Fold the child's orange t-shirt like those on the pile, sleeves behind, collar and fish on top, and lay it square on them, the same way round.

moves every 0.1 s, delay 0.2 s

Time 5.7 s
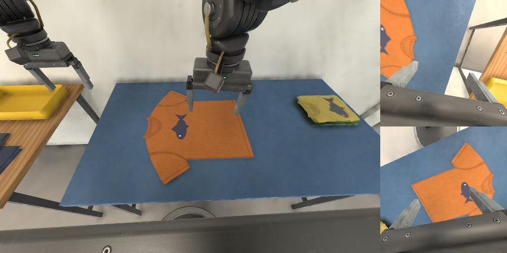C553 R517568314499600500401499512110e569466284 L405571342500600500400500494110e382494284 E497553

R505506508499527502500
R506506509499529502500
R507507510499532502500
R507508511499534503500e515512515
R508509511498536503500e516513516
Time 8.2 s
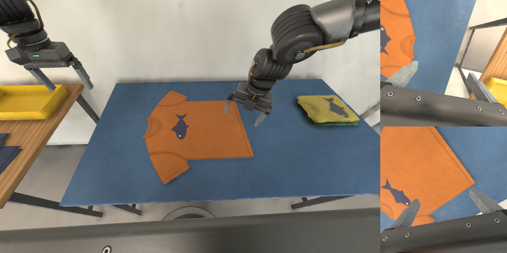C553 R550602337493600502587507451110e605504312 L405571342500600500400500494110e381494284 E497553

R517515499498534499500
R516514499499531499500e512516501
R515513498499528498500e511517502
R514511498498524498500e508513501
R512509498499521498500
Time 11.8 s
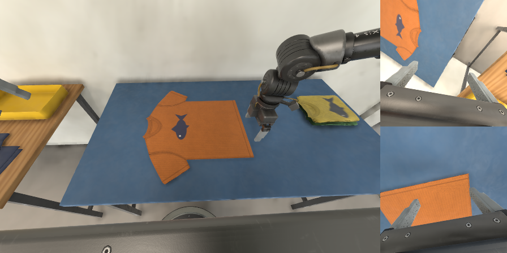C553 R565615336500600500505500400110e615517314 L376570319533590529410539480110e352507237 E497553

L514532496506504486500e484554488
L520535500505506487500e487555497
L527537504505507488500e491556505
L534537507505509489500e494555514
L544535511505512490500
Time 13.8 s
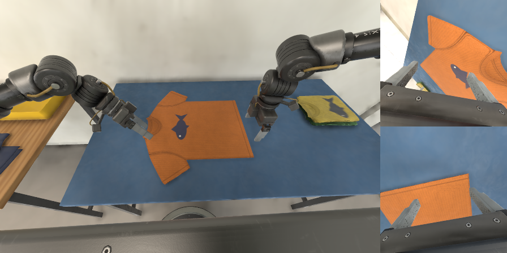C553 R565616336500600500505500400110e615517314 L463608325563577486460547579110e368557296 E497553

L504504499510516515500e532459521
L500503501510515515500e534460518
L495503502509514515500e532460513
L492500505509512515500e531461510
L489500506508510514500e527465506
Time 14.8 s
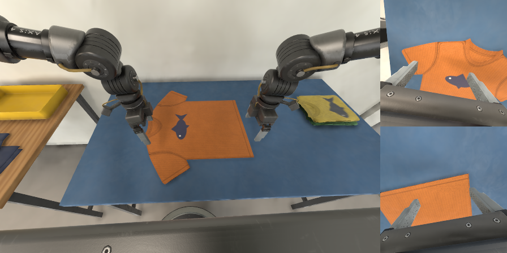C553 R565615336500600500505500400110e615517314 L461609328512599494489507599110e398519312 E497553

L492497504503503506500e511487499
L494497504502502504500e508491499
hold
L498499501501501501500
hold
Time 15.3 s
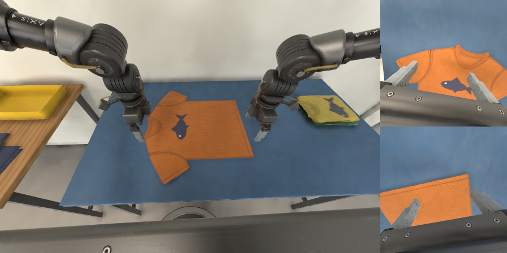C553 R565615336500600500505500400110e615517314 L457608330501600500495500600110e404512312 E497553

hold
hold
R500502500500500500496 L500503500500500500496
R500505500500500500484 L501508500500500500484
R500510500 L501514500
R500515500500500500484 L500519500500499500485
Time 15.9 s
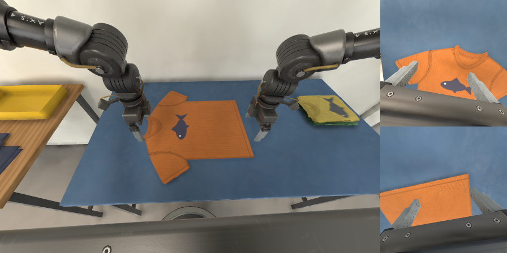C553 R565616336500600500505500400109e615517314 L457608330500600500495500600108e405511312 E497553

R500519500 L500524500
R500521500500500500482 L500528499500500500482
R500522500 L500530499
R500524499500500500485e501521506 L500532500500500500485e505521509
R500523500e500523506 L500531500
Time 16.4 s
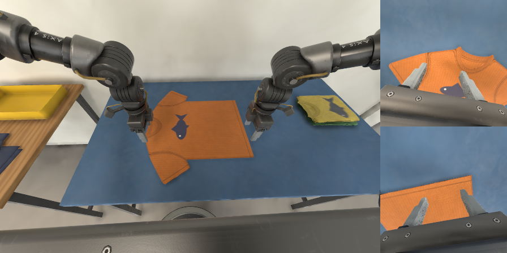C553 R565623336500600500505500400065e614523316 L457618330500600500495500600066e405519315 E497553

R500522500 L501529500
R500519500e500520504 L500526500
R500517499e504521502 L500523500
R500512499e503517501 L500516500
R500508500 L501510499
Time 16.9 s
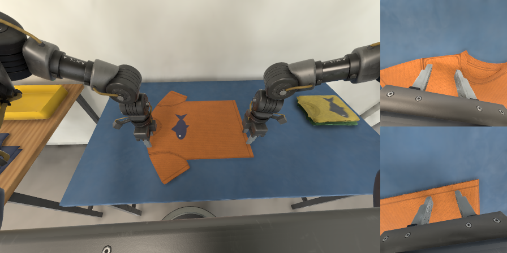C553 R565634336500600500505500400050e614533319 L457633330500600500495500600051e407529319 E497553

R500504500 L500504500
hold
hold
hold
hold
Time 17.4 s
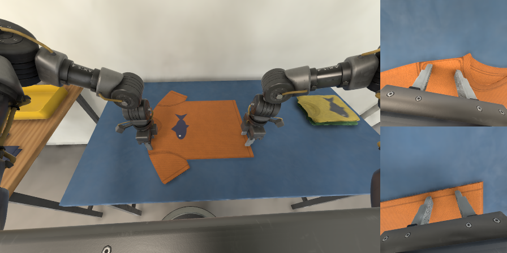C553 R565638336500600500505500400050e615537319 L457638330500600500494500600051e408533320 E497553

R500502500 L500502500
R500504500 L500504500
L500504500
L500502500
hold
hold
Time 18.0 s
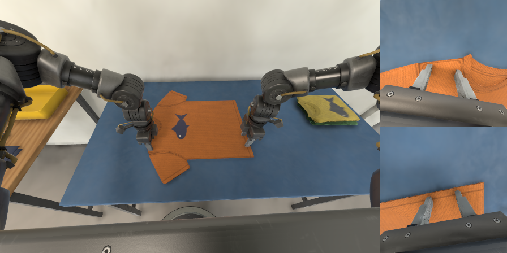C553 R565639336500600500505500400050e615538320 L457639330500600500494500600051e408534320 E497553

R500502500 L500502500
R500503500 L500503500
R500503500
hold
hold
R500502500500500500494 L500503500499500500494
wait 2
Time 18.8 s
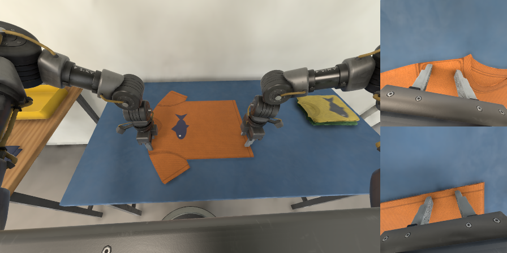C553 R565639336500600500505500400050e615538320 L457639330500600500494500600050e408534320 E497553

L500502499
R500502500500500500495 L500502499500500500495
hold
hold
hold
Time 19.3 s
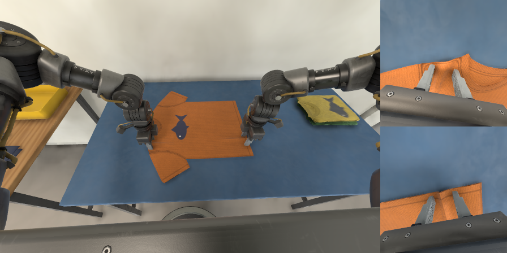C553 R565639336500600500505500400039e615538320 L457639330500600500494500600040e408534320 E497553

R500502500500500500495 L500502500499500500495
hold
hold
hold
R500502500499500500495 L500502500500501500495
hold
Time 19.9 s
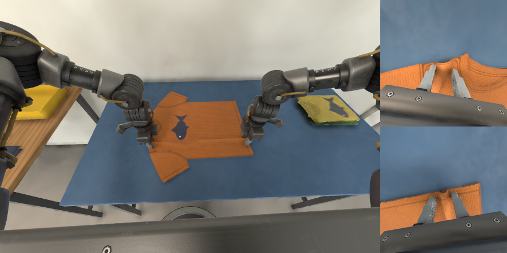C553 R565639336500600500505500400035e615538320 L457639330500600500494500600035e408534320 E497553

R500502500500500500500
hold
R500502500500500500495 L499502500500500500494
hold
hold
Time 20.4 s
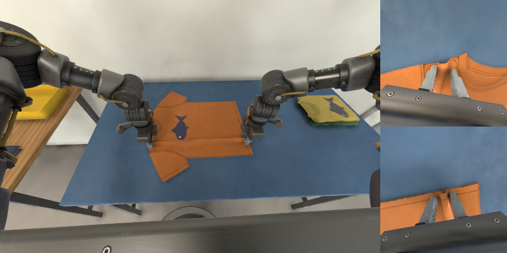C553 R565639336500600500505500400030e615538320 L457639330500600500495500600030e408534320 E497553

hold
R500502500500500500495 L500502500499500501495
hold
hold
hold
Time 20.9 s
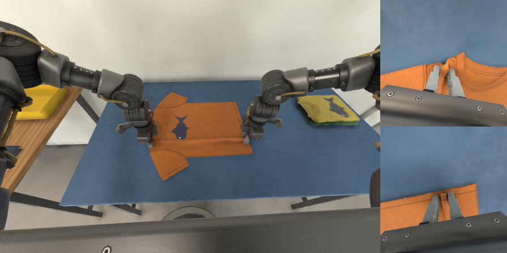C553 R565639336500600500505500400020e615538320 L457639330500600500495500600020e408534320 E497553

R500502500500500500494 L500503500500500500495
hold
hold
hold
R500502500500500500494 L499502500500500500494
hold
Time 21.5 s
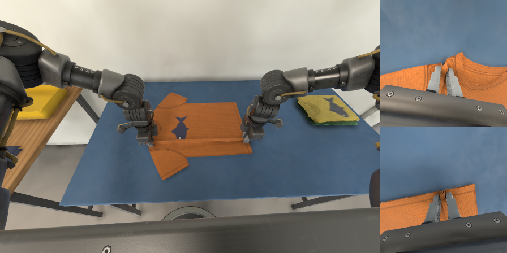C553 R565639336500600500505500400015e615538320 L457639330500600500495500600015e408534320 E497553

hold
hold
L500503500499500500495
hold
hold
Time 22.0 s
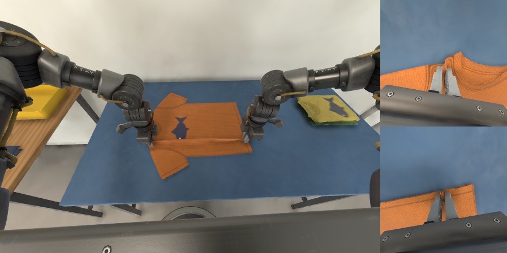C553 R565639336500600501505501400009e615538320 L457639330500600500495500600005e408534320 E497553

R501502500499500500495
hold
hold
hold
R500502500
hold
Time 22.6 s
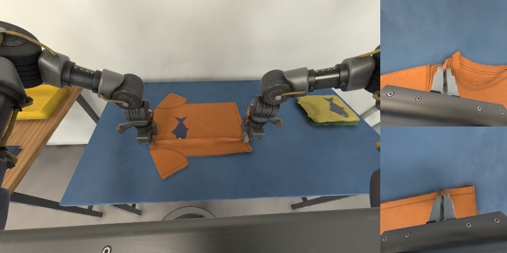C553 R565639336500600500505500400004e615538320 L457639330500600500495500600005e408534320 E497553

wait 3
R501501500 L499501500
R501499500 L499499500
R501496501 L499496501
R500492502 L499492502
R500488503 L499488503
R500485505 L499485505
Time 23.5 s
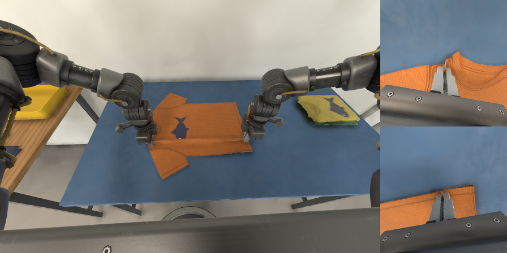C553 R566638336500600500505500400004e615538319 L457638330500600500495500600005e408534320 E497553

R500482507 L500483507
R500480509 L500481510
R500479512 L499479511
R499478513 L499477513e502482496
R499476516 L499476516e504481496
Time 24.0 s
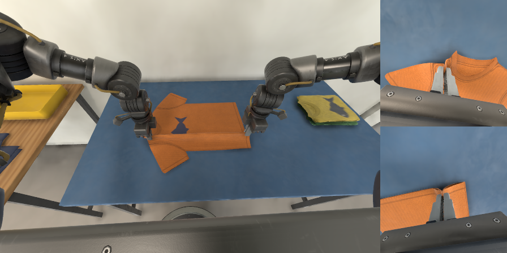C553 R566630339500600500505500400004e615533318 L457630334500600500495500600005e407529319 E497553

R499475517 L499475517
R499474520e493482499 L499475519
R499474521e491482500 L499474521
R499474523e490482500 L499474523
R499474524 L499474524
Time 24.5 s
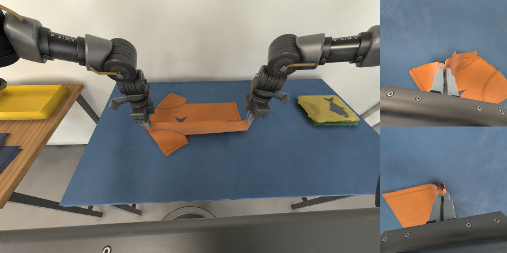C553 R565618348500600500505500400004e613525318 L456618342500600500495500600005e408520316 E497553

R499474525 L499474525
R499474525501500500500 L499474525
R499476525 L498476525
R499476525 L499477525
R499478524 L499478524
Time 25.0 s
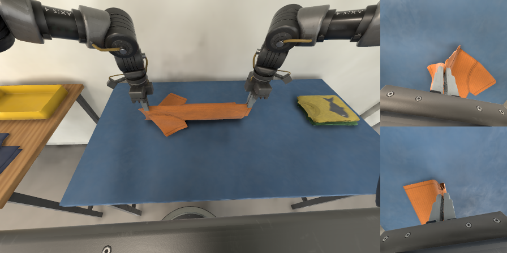C553 R564605360500600500505500400004e607518319 L456605354500600499495501600005e412513315 E497553

R499480523 L499479523
R499482521 L499481521
R499484519e479488503 L499484519
R499487515e479486501 L499487515
R499488513 L499489513501499500500
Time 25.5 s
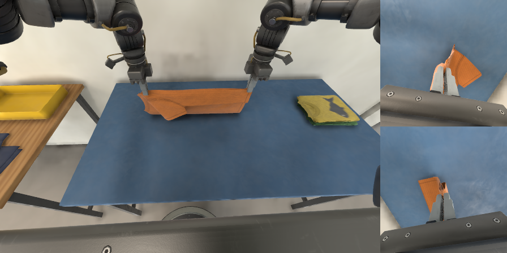C553 R564595372500600500505500400004e598513321 L455594366500600499495501600005e420509315 E497553

R500492509 L499492509
R500494506 L499495506
L500498503
hold
hold
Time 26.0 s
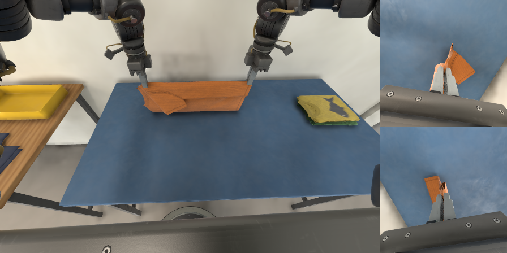C553 R563590377500600500505500400004e590509321 L455590371500600500494500600005e426508316 E497553

hold
R500500500
hold
hold
hold
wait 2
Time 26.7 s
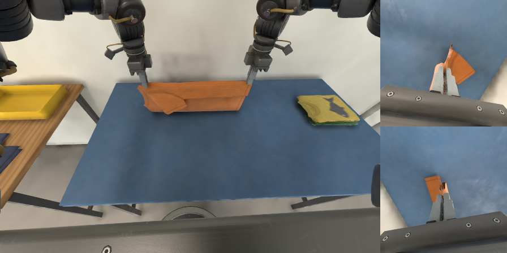C553 R563590377500600500505500400004e590509321 L455590371500600500494500600005e426508316 E497553

hold
R500500499 L500500499
R500501498 L500501497
R501503496 L500503495
R501505494 L500505494
R500507492 L500507492
R500508490 L500508491
R500510488 L500510489e490499498
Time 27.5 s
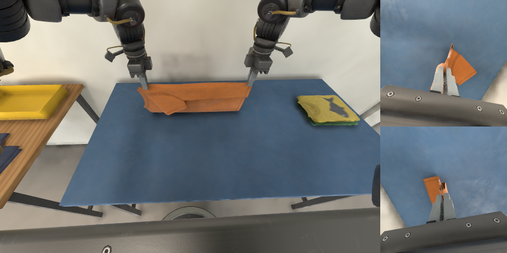C553 R564592375500600500505500400004e592509321 L455592370500600500494500600005e424508316 E497553

R501512487 L501511487
R501513486501500500500 L501512485501500500500
R501513484 L501513484
R501514483501500500500 L500515483501500500500
R500515482501500500500 L500516482501500500500
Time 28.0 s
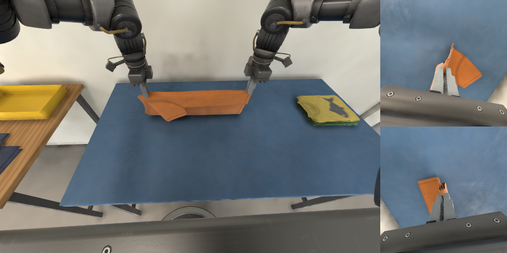C553 R564597369500600501505501400004e598512320 L455597363500600501494499600005e419509315 E497553

R500516482502500501500 L501517481502500500500
R501517481503500501500 L501517481502501500500
R502518480503500500500 L501517480503501500500
R501518479503500500500e514506495 L501518479503500500500
R500518479503500500500 L500519479503500500500
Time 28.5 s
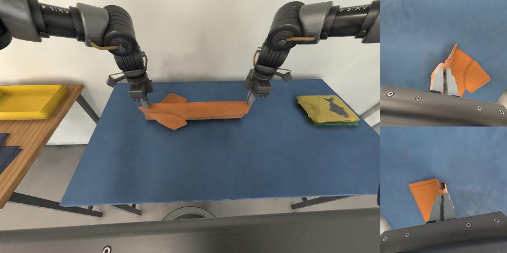C553 R564606360500600505505505400004e606515318 L456606354500600504495496600005e412512315 E497553

R501518479504500500500 L500518479504500500500
R501519479504500500500 L501518479504500500500
R502519479505500500500 L502518479505500501500
R501519478505500501500 L501519479505500501500e498506502
R501518479505500501500 L501519479505500500500
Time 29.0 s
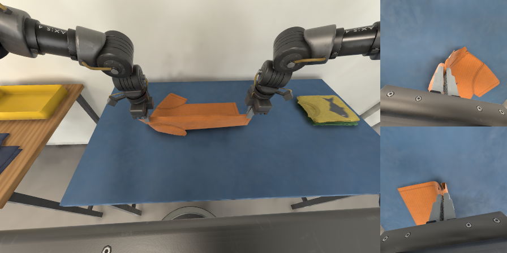C553 R565615350500599511505511401004e613520316 L456615344500599511495489599005e407517315 E497553

R501518479505500500500 L500518479505500500500
R501518481506500500500 L500518480506500500500
R501517481506500500500 L500517481506500500500
R501516482506500500500 L501516482506500500500
R501515483506500500500e500511503 L501515483506500501500
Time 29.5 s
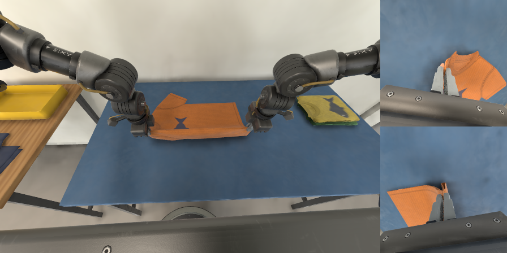C553 R565624340499598521505521402004e618526315 L457624334499598521495479598005e407521316 E497553

R501515484506500500500e501510503 L501514484506500501500
R501513485505500501500e502517502 L500514485506500501500
R500512486505500500500e503521503 L500512486505500500500
R501511488505500500500 L500511488505500500500
R501510489505500500500 L500509489504500501500
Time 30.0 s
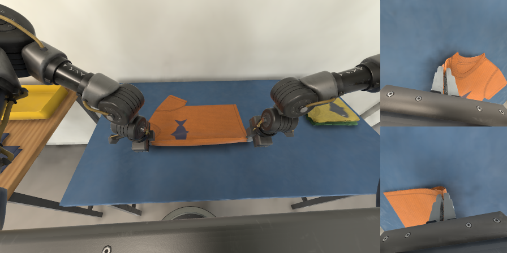C553 R566631331498595530505530405004e619532316 L457632326498595531495469595005e412527320 E497553

R500507492504500500500 L501508491504500501500
R500506493503500500500 L501506493503500500500
R500504495 L500504495502500500500
R500503496501500500500 L499502497501500500500
L500502498
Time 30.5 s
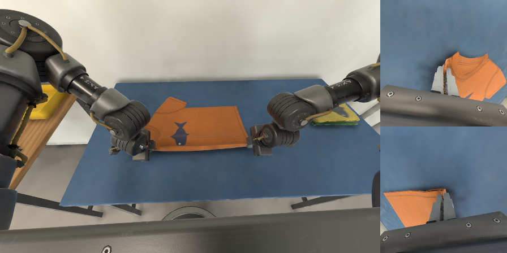C553 R566636327498593537505537407003e618539318 L457635321498593537495463593005e419532322 E497553

hold
L500500500
hold
hold
hold
hold
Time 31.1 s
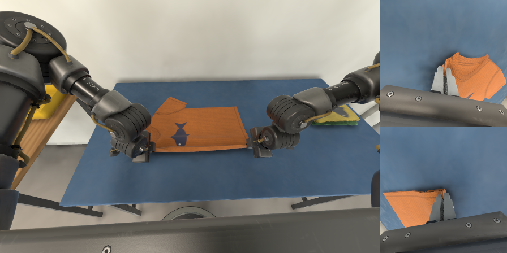C553 R566636326498593537505537407003e617540318 L457636321498593537495463593005e421533323 E497553

R500500499499500500516 L500499499499500500516
R500499498498500500530 L500499498498500500530
R500498495496500500500 L500498496496500500500
R500497493494500500527 L500498493494500500531
R500496492492500500500 L500496492493500500500
R500495493492500499505 L500495493493500500508
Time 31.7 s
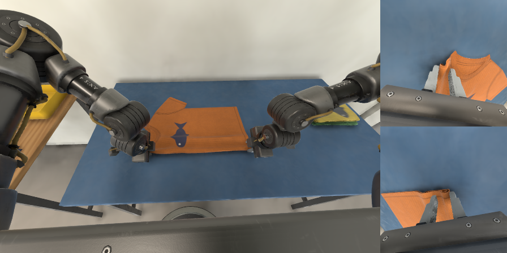C553 R566636325498594534505534406035e618539318 L457636319498594533495467594030e419532322 E497553

R500492494493500499500 L500492494493500499500
R500489495493500499505 L501489495492500499505
R500484497492500500500 L500484496492500499500e489481492
R500480500492500500500 L500480499492500500500e490477491
R500476505493500500500 L500476505492500500500
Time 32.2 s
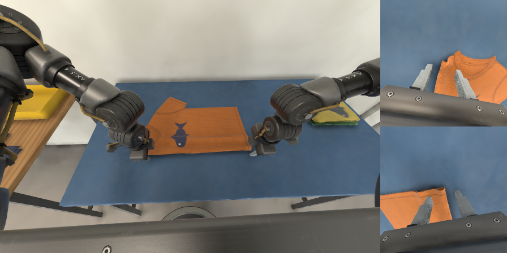C553 R566632322499598521505521402050e619535317 L458632316499598521495479598050e414528320 E497553

R500475511493500500500 L500475512492500500500
R499476523492500500500 L499476523493500499500
R498479533492500499500e493484500 L498479532493500499500
R498486542493500499500e487488506 L498486541493500500500
R498491547495500499500e483493510 L498491548495500500500
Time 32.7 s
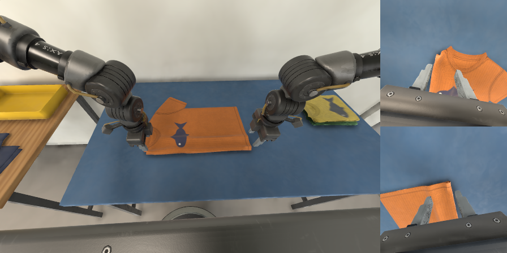C553 R566620328499600508505508400050e621525313 L457620323500600508495492600050e407518316 E497553

R498497552496500500500e479500514 L498497553496500500500
R498500554e475503516 L498500555
R498503554499500500500e472505517 L497503554499500500500
R498505551 L498505550
R498506543 L498506543
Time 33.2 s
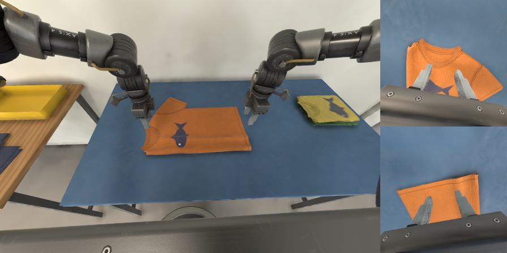C553 R565617353500600500505500400050e611523318 L456617347500600500495500600050e409518316 E497553

R498507534 L498507534
R499506523 L499506523
R499503514 L500503514
R500501506 L500501506
hold
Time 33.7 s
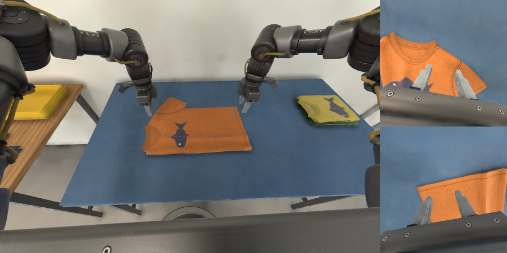C553 R564620370500600499505499400050e599527325 L455620365500600500495500600050e419524320 E497553

hold
hold
R500504500 L500504500
R500508500 L500508500
R500514500 L500514499
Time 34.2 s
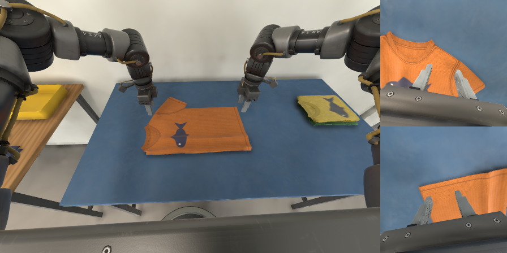C553 R564620371500600500505500400050e598527325 L455620366500600500495500600050e420525321 E497553

R499519500 L501518499
R499523500 L500523499e498520504
R499524500 L500524499
R500523500 L499524499
R499521499 L501521499
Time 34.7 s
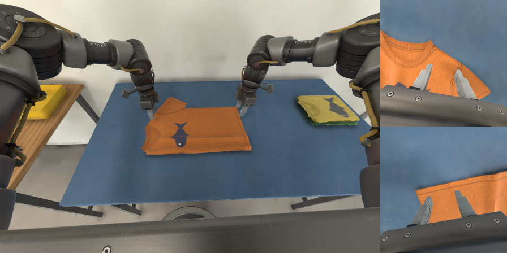C553 R563629372500600500505500400050e597532327 L455629366500600500495500600050e420530322 E497553

R499518499 L500518498
R499514500 L500513499
R500510500e496504502 L500510499
R499507500 L500507499
R499505500 L500505499
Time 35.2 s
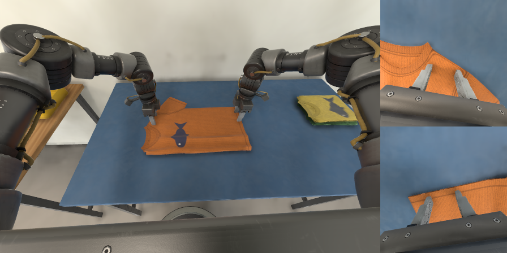C553 R563638371500600500505500400050e596539328 L455638365500600500495500600050e420538323 E497553

L500504499
R500502499
hold
R500502500
hold
hold
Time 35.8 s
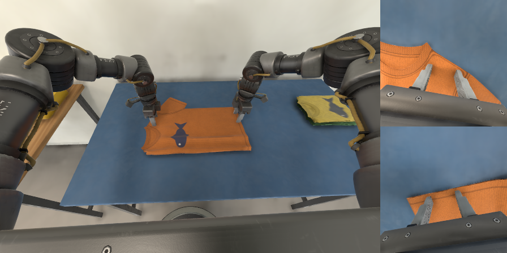C553 R563640372500600500505500400050e596540329 L455640365500600500495500600050e420539324 E497553

R500502500500500500494 L500503499500500500494
hold
hold
hold
R500502500499500500495 L499503500499500500495
hold
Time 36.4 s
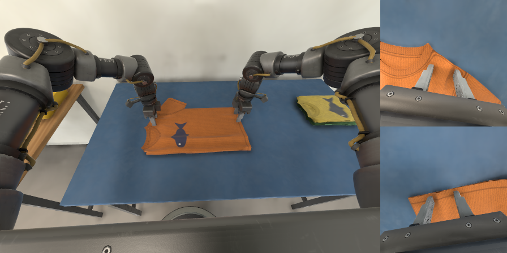C553 R563640372500600500505500400044e596540329 L455640365500600501495499600045e420539324 E497553

R500502500500500500500
hold
R500502500500500500495 L500503500500500500495
hold
hold
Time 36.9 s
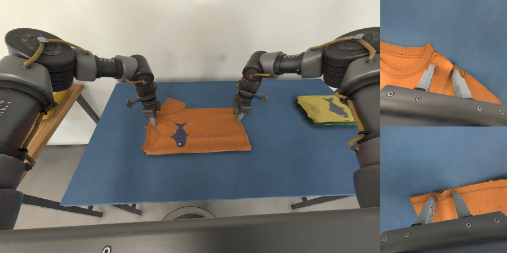C553 R563640372500600500505500400035e595540329 L455640365500600500495500600035e420540324 E497553

hold
R500502500500500500495 L500503500500500500495
hold
hold
hold
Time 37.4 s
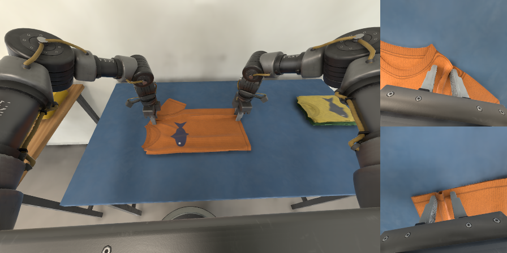C553 R563640372500600500505500400030e595540329 L455640365500600500495500600030e420540324 E497553

R500502501499500500494 L499503500500500500494
hold
R500502500500500500500
hold
R501502500500500500496 L500503500499500501495
hold
